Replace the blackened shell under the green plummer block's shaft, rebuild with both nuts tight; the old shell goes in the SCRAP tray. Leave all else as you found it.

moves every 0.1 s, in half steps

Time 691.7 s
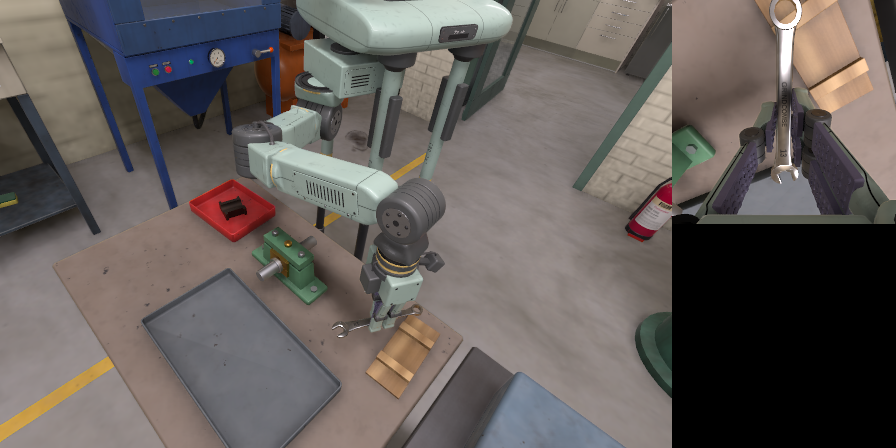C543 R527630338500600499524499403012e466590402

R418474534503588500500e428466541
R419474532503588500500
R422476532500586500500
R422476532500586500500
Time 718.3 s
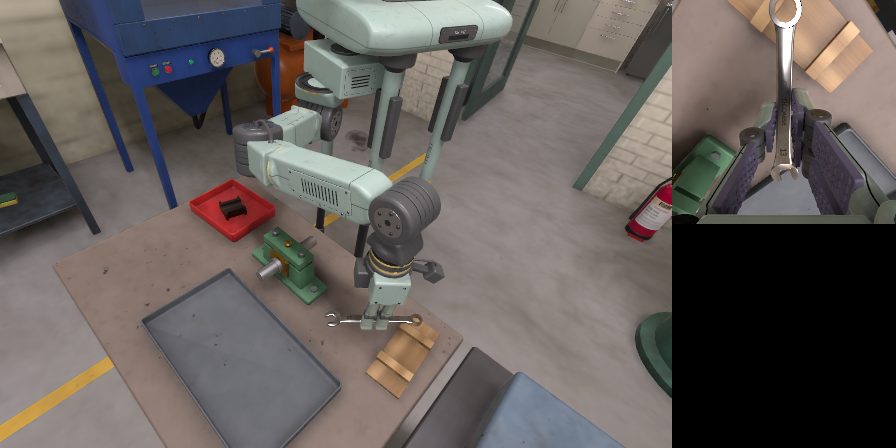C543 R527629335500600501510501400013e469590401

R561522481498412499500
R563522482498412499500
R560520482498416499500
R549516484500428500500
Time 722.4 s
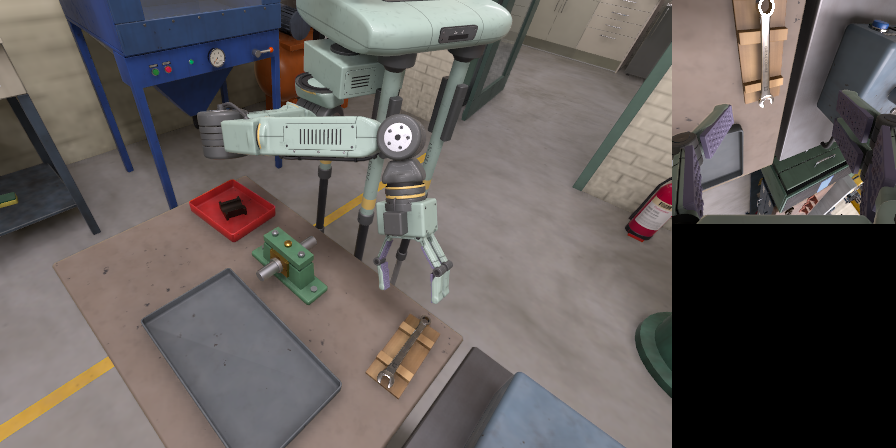C543 R540613342517580443573451453094e450588410

R497476515479496495500
R499492504
hold
hold
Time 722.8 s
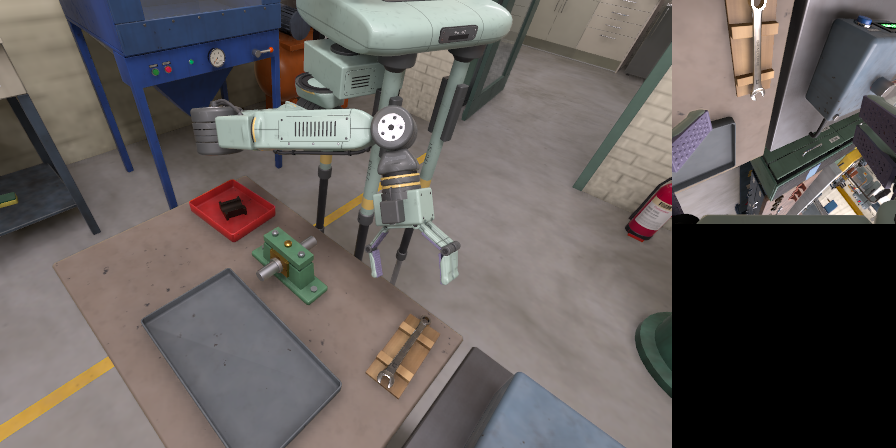C543 R539611343519577439573447457120e446588413

hold
hold
hold
R500502500
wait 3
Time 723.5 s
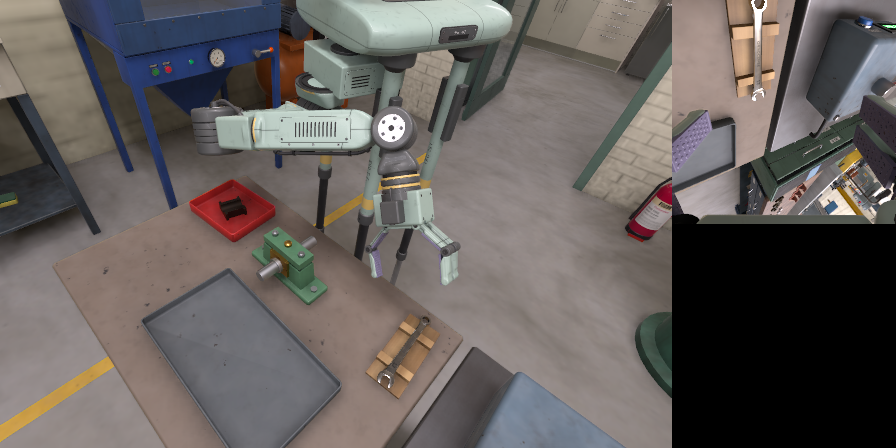C543 R539611343519577439573447457120e447588413

hold
hold
hold
hold
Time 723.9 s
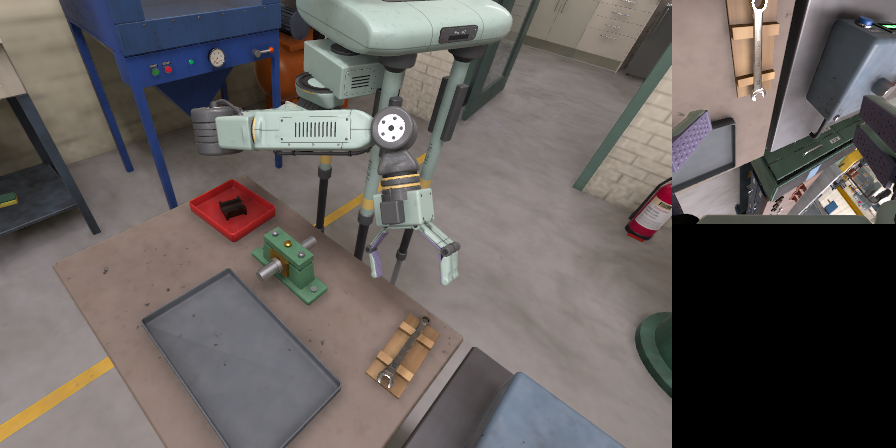C543 R539611343519577439573447457120e447588413

hold
hold
hold
hold
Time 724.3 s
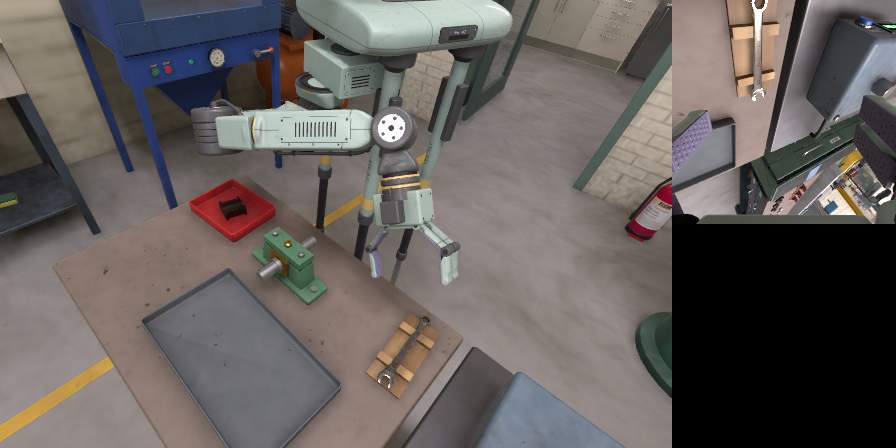C543 R539611343519577439573447457120e447588413

done
